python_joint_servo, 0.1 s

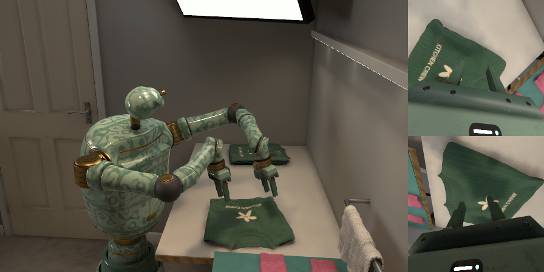R joints 98 -6 -80 91 115 -120 77, 439 119 970, 21 7 -98, -83 54 -14, 49. L joints 124 41 -116 96 117 -90 -43, 582 258 970, 24 13 -96, 83 -55 13, 50. Torso joints 257. Base. Camera 1123 -1083 1708, -51 79 -33, 84 54 -1
right.servo_j([1.710, -0.103, -1.396, 1.583, 2.016, -2.099, 1.348])
right.gripper.move(0.049)
left.servo_j([2.165, 0.722, -2.025, 1.682, 2.035, -1.567, -0.749])
left.gripper.move(0.050)
torso.move(0.257)
base.move(0.000, 0.000, 0.000)

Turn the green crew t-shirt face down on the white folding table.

right.servo_j([1.689, -0.087, -1.388, 1.521, 2.079, -2.149, 1.174])
left.servo_j([2.121, 0.621, -2.008, 1.541, 2.146, -1.560, -0.684])
